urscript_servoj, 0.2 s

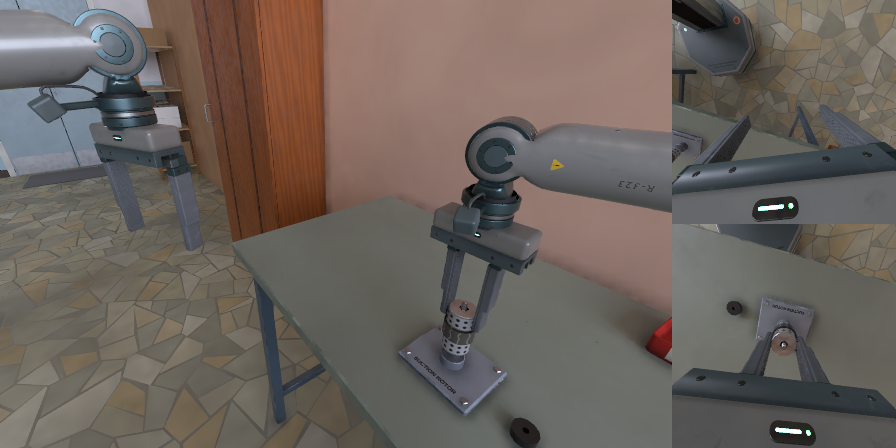R joints 109 12 -92 94 -71 91 -76, 560 29 983, 0 0 -100, 39 92 0, 43. L joints 3 120 15 111 124 -94 26, 406 488 1094, 0 0 -100, 0 100 0, 128. Torso joints 575. Camera 137 43 1330, 80 40 -45, 44 -90 0
servoj([1.9056, 0.2170, -1.6111, 1.6332, -1.2460, 1.5831, -1.3264]) # right
rq_move(170) # right
servoj([0.0566, 2.0896, 0.2578, 1.9444, 2.1684, -1.6457, 0.4511]) # left
rq_move(0) # left
set_torso([0.575])

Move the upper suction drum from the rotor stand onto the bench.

servoj([1.9089, 0.2177, -1.6091, 1.6312, -1.2417, 1.5878, -1.3283]) # right
rq_move(190) # right
